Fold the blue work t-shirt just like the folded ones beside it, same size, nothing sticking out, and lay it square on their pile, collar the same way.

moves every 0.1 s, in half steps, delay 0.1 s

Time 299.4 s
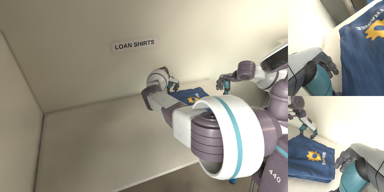C538 R628673481500600500498500600066t521515653i530601655m506601655e739642425 L559727560497600508416502445050t521477653i530407654m506407654e513651437

L504498490
L504498488
L504500488
L504500490
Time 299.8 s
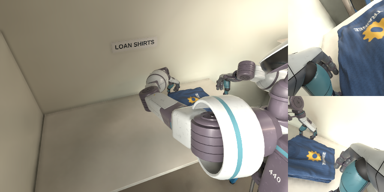C538 R628673481500600500498500600066t521515653i530601655m506601655e739642425 L560727558497600508416502445050t521477653i530407654m506407654e509652436

L504500490
L504500488
L504500488
L504500490
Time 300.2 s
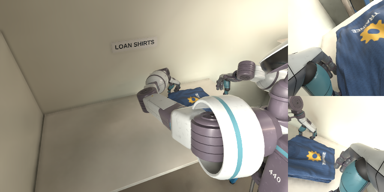C538 R628673481500600500498500600066t521515653i530601655m506601655e738642425 L560727556497600509416502445050t521477653i530407654m506407654e506652434

L502500492
hold
hold
Lt502500500
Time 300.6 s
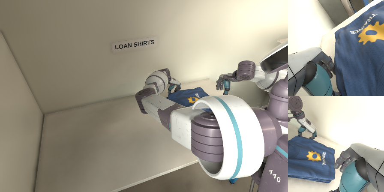C538 R627673481500600500498500600066t521515653i530601655m506601655e738642425 L561727554497600509416502445050t520477653i530407654m506407654e505653433

hold
Lt502500501
hold
L502500500
Lt502500500
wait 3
L502500500
L502500498
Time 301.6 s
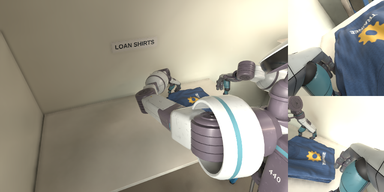C538 R627673481500600500498500600066t521515653i530601655m506601655e738642425 L561727554497600508416502445050t521478653i530407654m506407654e505653433

L502500496500502500500t503499500
L502500496498506500500
L502500496498508500500
L504500494500508500500
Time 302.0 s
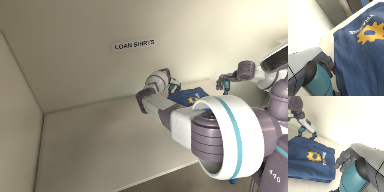C538 R627673481500600500498500600066t521515653i530601655m506601655e738642425 L561727554497600508415502448050t522478653i530407654m506407654e505653434

L502500492500508500500
L502500492498508500500
L502500494498508500500
L504500496498508500500t501499499
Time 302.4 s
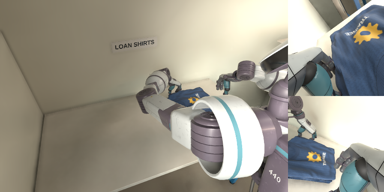C538 R627673481500600500498500600066t521515653i530601655m506601655e738642425 L562727552497600508412501453050t522477653i530407654m506407654e506653434

L504500494498506500500
L502500494498506500500
L502500496t500501500
L502500498500502500500i500499500
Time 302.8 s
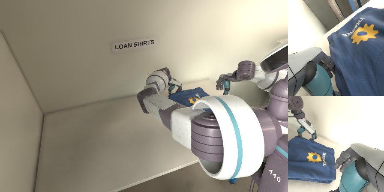C538 R628673481500600500498500600066t521515653i530601655m506601655e738642425 L562727551498600507409501458049t523476653i530407654m506407654e507653434

L502500498500502500500t499501500
L500500498
hold
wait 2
L498500510i501499500
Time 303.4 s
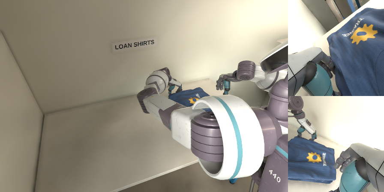C538 R628673481500600500498500600066t521515653i530601655m506601655e738642425 L562727551498600507409501459050t522477653i529407654m506407654e507653434

L494498522t499500501i501499501
L492496528500498500500i501500500
L490496528i500501500
L490496526
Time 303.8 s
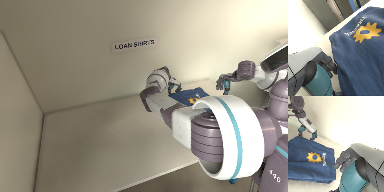C538 R628673481500600500498500600066t521515653i530601655m506601655e738642425 L561727554498600506409501458051t521478653i530406655m506407654e512652437

L488492524500498502500
L488486520502496502500
L488478514502494500500e492482504
L486466510502492500500
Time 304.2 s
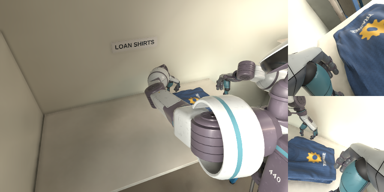C538 R628673481500600500498500600066t521515653i530601655m506601655e738642426 L559725559498600506410501457050t521477654i530407655m506407654e518649440

L486456510502492500500
L486458504502494500500
L486460502502494500500
L484460500502494500500
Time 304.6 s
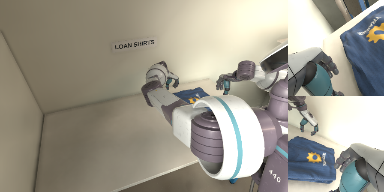C538 R627673481500600500498500600066t521515653i530601655m506601655e738642425 L556717561497600508412501452050t521477654i530407655m506407654e512645440

L484460498502494500500
L484462494502494500500
L484462492502494500500
L484466492
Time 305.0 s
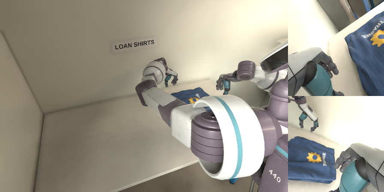C538 R628673481500600500498500600066t521515653i530601655m506601655e739642425 L553709561497600509414502448050t521477654i530407655m506407654e504643437

L486468490502496500500e466482489
L484470488502496500500e464482487
L484470488500496498500e466486487
L486474486500496498500e470492488
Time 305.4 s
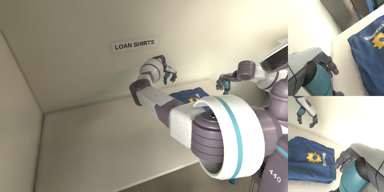C538 R628673481500600500498500600066t521515653i530601655m506601655e739641425 L549701559496599511416502445050t521477654i530407655m506407654e496639435

L488478486500496500500
L490476490
L492484490500498500500
L496492492
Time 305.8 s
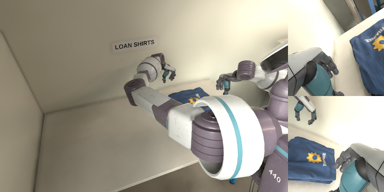C538 R627673481500600500498500600066t521515653i530601655m506601655e739641425 L547695556496599511418503443050t521477654i530407655m506407654e490637432

hold
hold
hold
hold
L496492488500496500500
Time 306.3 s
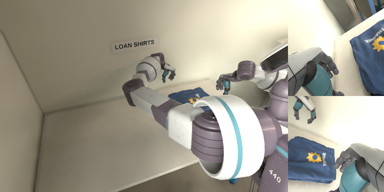C538 R628673481500600500498500600066t521515653i530601655m506601655e738642425 L546694555496599511418503443050t521477654i530407655m506407654e489637431

L490484474500490498500t500502500i500498500m500498500
L485478466500488498500t500503500i500497500m500497500
L485478462498486498500t500501500i500499500m500499500
L485476458498486498500t500504500i500496500m500496500
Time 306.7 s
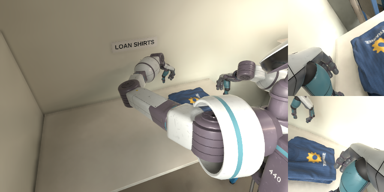C538 R628673481500600500498500600066t521515653i530601655m506601655e739641425 L544691551496599511422504438053t521479654i530405655m506405654e482636427

L485474454498484498500t500501500i500499500m500499500
L487474450498482498500t500505500i500496500m500496500e447482461
L487472446498482496500t500501500i500499500m500499500e447480459
L485472442498480496500t500504500i500496500m500496500
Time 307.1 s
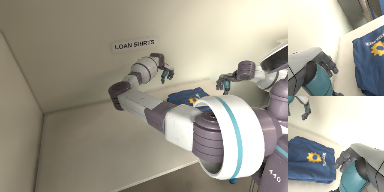C538 R628673481500600500498500600066t521515653i530601655m506601655e739642425 L541686541496599510430504429058t521481654i530403655m506403654e471633419

L485472440498480496500t500501500i500499500m500499500
L489476438498480496500t500504500i500496500m500496500
L491482436496478498500t501501500i500499500m500499500
L495486432496476498500t501504500i500496500m500496500
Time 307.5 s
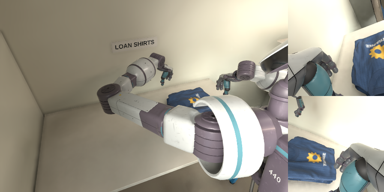C538 R627673481500600500498500600066t521515653i530601655m506601655e739642425 L539680528497600509442505419064t521484654i530400655m505400654e461631409

L497488430496476496500t500501500i500499500m500499500
L497492430496476498500t500505500i500496500m500496500e467490456
L499494430496476498500t500507500i500493500m500494500e471490460
L501494430496474498500t500510500i500490500m500490500e475494462
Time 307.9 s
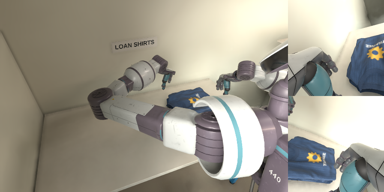C538 R628673481500600500498500600066t521515653i530601655m506601655e739642425 L538678513498600506458505409070t521487654i530397655m505397654e453629399

L501496430496474498500e477498466
L501492434496476500500e482496470
L503496434496478500500e486498474
L505494436496478498500
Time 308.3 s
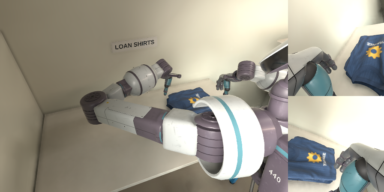C538 R628673481500600500498500600066t521515653i530601655m506601655e739642425 L538677498498600504476503403089t521496654i530387655m505387654e448629391

L505500436496478498500
L505498442496480500500
L507498448496482500500
L507500452496484500500
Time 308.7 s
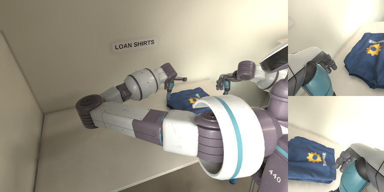C538 R627673481500600500498500600066t521515653i530601655m506601655e739642425 L539676484499600502492502400089t521497654i530387655m505387654e445629386

L505500454498484500500
L505500458498486500500e498496496
L505498466498488500500
L506498480
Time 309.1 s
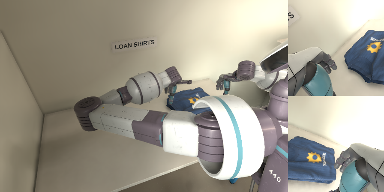C538 R628673481500600500498500600066t521515653i530601655m506601655e739642425 L540676474500600501505501400090t521497654i530387655m505387654e444629383

L504500494498498500500
hold
hold
hold
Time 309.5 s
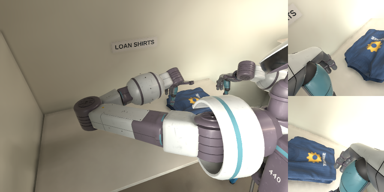C538 R628673481500600500498500600066t521515653i530601655m506601655e738642425 L541676472500600501508501400090t521497654i530387655m505387654e444629384

hold
hold
hold
hold
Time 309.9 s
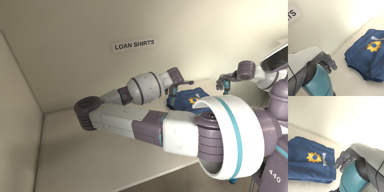C538 R628673481500600500498500600066t521515653i530601655m506601655e738642426 L541676472500600500508500400090t521497654i530387655m505387654e444629384

hold
hold
hold
hold
